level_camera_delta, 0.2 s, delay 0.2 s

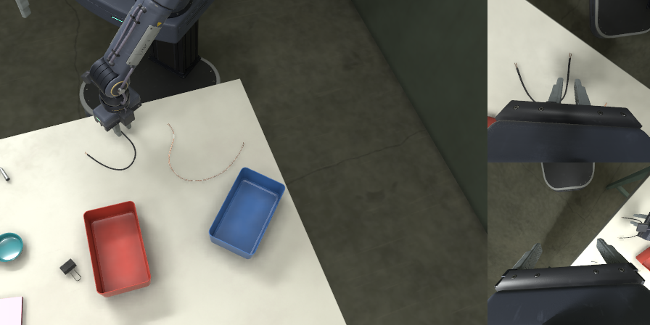R -464 938 859, 0 100 0, 85 0 -52, 110. L -212 1192 681, 0 100 0, 69 0 73, 22. Camera 1221, 8 89 44, 100 -9 0

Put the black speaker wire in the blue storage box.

R499500500500500500500 L496503501500500500500
